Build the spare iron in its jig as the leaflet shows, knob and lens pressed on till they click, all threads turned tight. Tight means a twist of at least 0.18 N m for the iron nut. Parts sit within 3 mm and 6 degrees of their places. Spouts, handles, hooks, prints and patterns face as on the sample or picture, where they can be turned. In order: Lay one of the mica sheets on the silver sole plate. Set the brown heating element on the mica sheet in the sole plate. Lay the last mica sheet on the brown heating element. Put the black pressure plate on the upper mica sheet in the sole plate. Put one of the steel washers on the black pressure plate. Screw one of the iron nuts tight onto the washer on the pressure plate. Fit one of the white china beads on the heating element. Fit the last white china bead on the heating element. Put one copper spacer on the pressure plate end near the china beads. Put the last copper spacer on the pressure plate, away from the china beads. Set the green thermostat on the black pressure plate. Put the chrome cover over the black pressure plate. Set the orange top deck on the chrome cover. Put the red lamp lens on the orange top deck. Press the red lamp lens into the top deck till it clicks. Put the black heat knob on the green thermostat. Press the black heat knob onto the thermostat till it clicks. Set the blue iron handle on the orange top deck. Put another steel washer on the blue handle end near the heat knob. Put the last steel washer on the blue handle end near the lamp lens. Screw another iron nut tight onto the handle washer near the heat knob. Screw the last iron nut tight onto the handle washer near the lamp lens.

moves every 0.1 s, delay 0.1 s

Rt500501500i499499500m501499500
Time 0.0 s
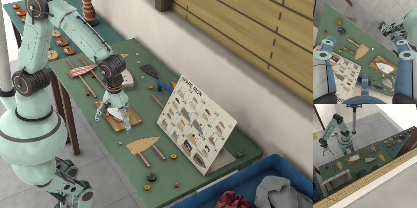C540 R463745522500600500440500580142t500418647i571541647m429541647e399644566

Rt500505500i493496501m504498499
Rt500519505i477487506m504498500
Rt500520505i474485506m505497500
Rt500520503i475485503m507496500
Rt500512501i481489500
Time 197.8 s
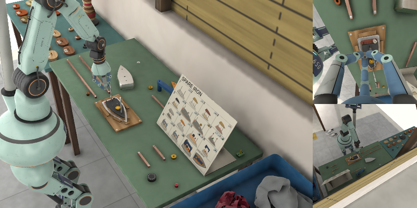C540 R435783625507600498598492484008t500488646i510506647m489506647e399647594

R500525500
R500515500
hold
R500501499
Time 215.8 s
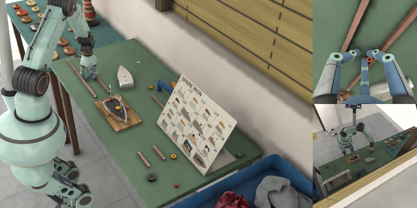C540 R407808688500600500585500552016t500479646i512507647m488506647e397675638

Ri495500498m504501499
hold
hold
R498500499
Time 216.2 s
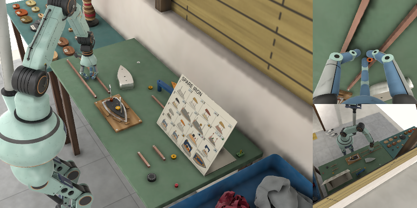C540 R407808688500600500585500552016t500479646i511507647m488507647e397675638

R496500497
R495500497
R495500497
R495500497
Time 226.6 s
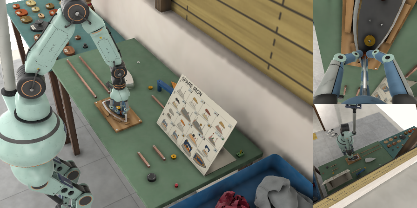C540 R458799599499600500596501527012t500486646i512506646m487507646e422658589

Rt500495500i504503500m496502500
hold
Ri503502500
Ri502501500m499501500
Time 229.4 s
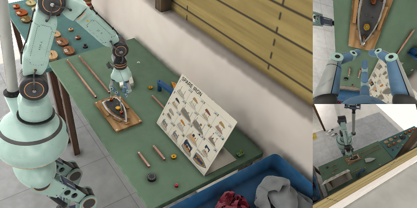C540 R462769595500600500597500526023t500480646i517510646m483509646e404645578

B511472500
B513469500
B514467500
B514466500
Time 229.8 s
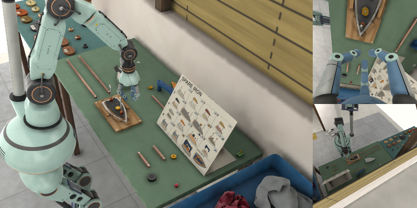C540 R474769586500600500597500526023t500480646i517510646m483509646e417645568

B515464500
B515463500
B515463500
B515463500
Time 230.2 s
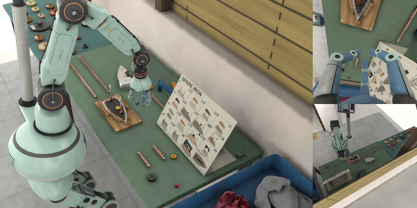C540 R488769576500600500597500526023t500480646i517510646m483509646e431645558

B515463500
B515465500
B514467500
B513469500
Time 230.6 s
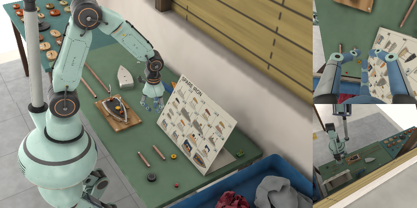C540 R500769567500600500597500526023t500480646i517510646m483509646e441645550

B512472500
B510474500
B509477500
B507482500
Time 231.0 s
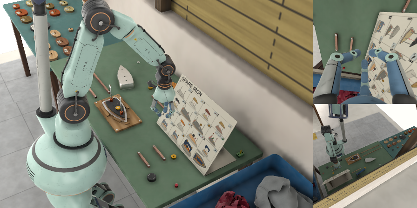C540 R511769558500600500597500526023t500480646i517510646m483509646e452645542

B506487500
B504491500
B502495500
hold
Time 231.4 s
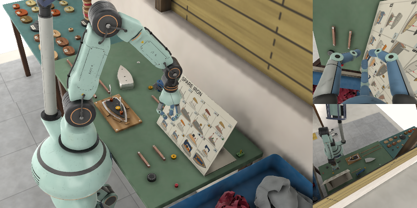C540 R517769554500600500597500526023t500480646i517510646m483509646e458645538

hold
hold
hold
hold
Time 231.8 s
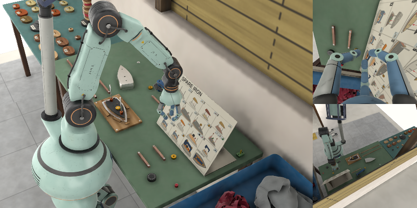C540 R517769554500600500597500526023t500480646i517510646m483509646e458645537

R500491500t500502499i498499499m502499499
R501481500t500508496i490494495m510495495
R504467499500502500500t500503499i496498499m504498499
R509456499500504500500t500509496i489493494m512494494
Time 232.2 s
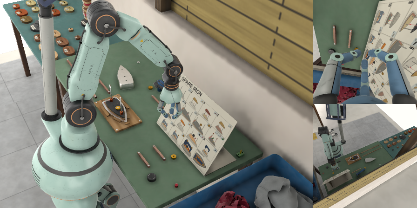C540 R517765554500600500597500526018t500483645i514508645m485508645e456644536

R517452498500507500500t500514494i484490490m517491490
R527456498500510500500t500499501i500500501m500500501
R538465497500514501500t500492505i509506506m491506506
R546474496500518501500t500491504
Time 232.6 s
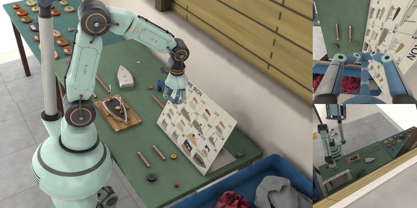C540 R524745553500600500599500516000t500491642i506503641m494503641e450642534

R551485495500520500500
R553493495500521500500i503502501
R553500495500522500500
R554506494499523499500m499500500
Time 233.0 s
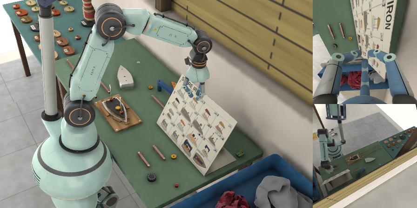C540 R545737551499600501599501487019t500482646i515508647m485509647e465647536

R552512493499523499500
R550518491500524499500
R547525490500525499500
R543532489500525499500
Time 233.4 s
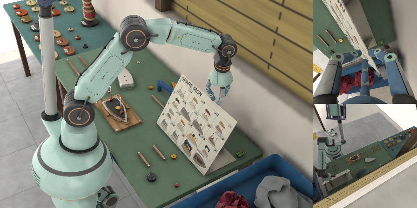C540 R568742548499600500589501454020t500482646i516509647m485509647e485660537

R536539489500525499500
R530543489500524499500
R525546488500522499500
R521548488500520499500
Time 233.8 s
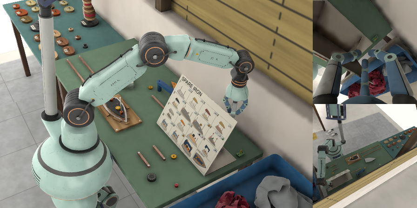C540 R584757543499600500565501424020t500482646i516509647m484509647e501676535

R518548489500518499500
R516547491500517499500
R513544492500514499500
R510542493500511499500
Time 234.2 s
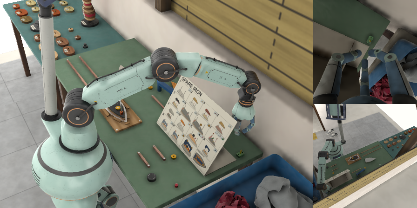C540 R592778539499600500542501409020t500482646i516509647m484509647e510690533

R507533496500507499500
R504522499
R500511500
R499504500500500500500
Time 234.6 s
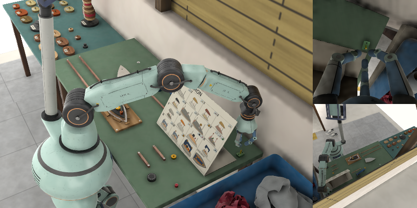C540 R596792537499600500531501405020t500482646i516509647m484509647e515700532

R500500500
hold
hold
R500503500
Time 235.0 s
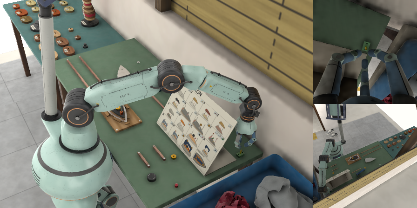C540 R596793537499600500531501405020t500482646i516509647m484509647e515701532

R501507499
R501513499
R501517499
R501518500500501500500
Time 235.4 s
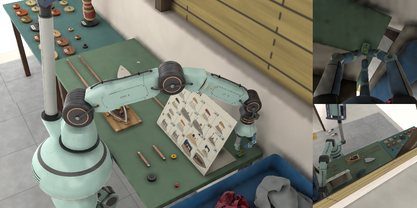C540 R596798536499600500531501405020t500482646i516509647m484509647e515703532

R501516500
R501513500
R500509499
hold
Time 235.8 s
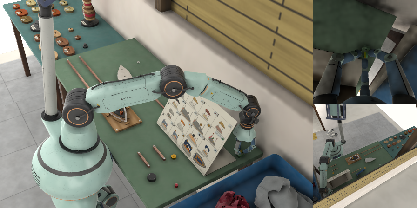C540 R596804536499600500530501405020t500482646i516509647m484509647e517707532

R500501500
hold
hold
Rt500505500i495497500m505497500
hold
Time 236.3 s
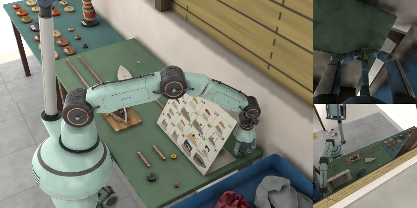C540 R596805536499600500530501405020t500482646i516509647m485509647e517708532

hold
Rt500505500i495497500m505497500
Rt500505500i495497500m505497500
Ri495497500m505497500
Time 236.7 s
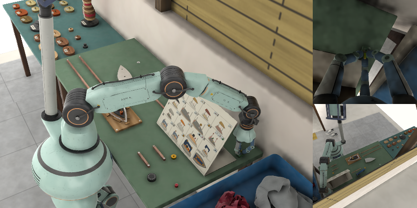C540 R596805536499600500530501405009t500487646i511506647m489506647e517708532

Rt500505500i494497499m505497499
Rt500502499i496498498m504498498
Rt500505497i492496495m508496495
Ri492495494
